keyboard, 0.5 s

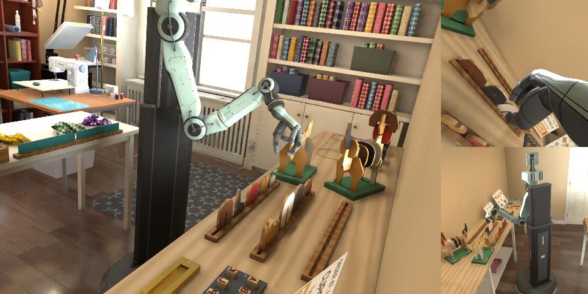R 288 405 1279, -20 91 -37, 88 -1 -47, 28, tips 19 33 149, 30 80 150, 8 80 150, -13 48 79. Base. Camera 632, 3 31 95, 99 -11 0

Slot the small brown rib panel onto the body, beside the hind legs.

> a72 f26 s84 k1 j1
